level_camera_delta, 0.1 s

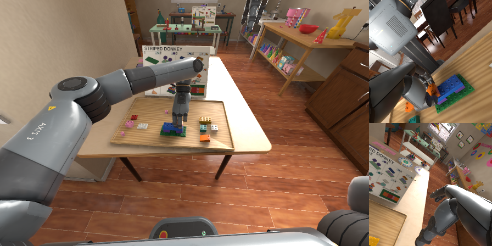R 214 71 525, 0 100 0, 26 0 97, 96, tips 17 -13 122, 29 106 123, 6 107 125, -18 107 121. L -27 414 396, 0 100 1, 8 -1 100, 26, tips 16 -25 123, 25 -67 125, 6 -67 124, -13 -42 57. Base. Camera 1223, 0 73 68, 100 0 0

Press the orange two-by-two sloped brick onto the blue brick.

R500500500t500500500 L500500500500500500485t503476493i499512497m500512496r500500500 B500500500
